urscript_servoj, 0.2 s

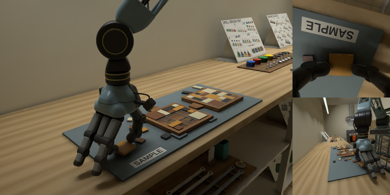R joints -11 51 18 91 -20 42 -46, 739 291 30, 0 1 -100, 11 99 1, 38, tips 0 -33 158, 30 116 164, 0 29 160, -30 119 162. Torso joints 556. Camera 378 738 376, 50 -79 -35, -85 -52 -3
servoj([-0.1927, 0.8825, 0.3109, 1.5800, -0.3563, 0.7296, -0.7981])
rq_move(191)
set_thumb([0.000, -0.033, 0.158])
set_index([0.030, 0.116, 0.164])
set_middle([0.000, 0.029, 0.160])
set_ring([-0.030, 0.119, 0.162])
set_torso([0.556])

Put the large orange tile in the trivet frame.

servoj([-0.1598, 0.8303, 0.3167, 1.6181, -0.3411, 0.7426, -0.8034])
rq_move(195)
set_thumb([0.000, -0.032, 0.158])
set_index([0.030, 0.117, 0.164])
set_middle([0.000, 0.027, 0.160])
set_ring([-0.030, 0.120, 0.162])
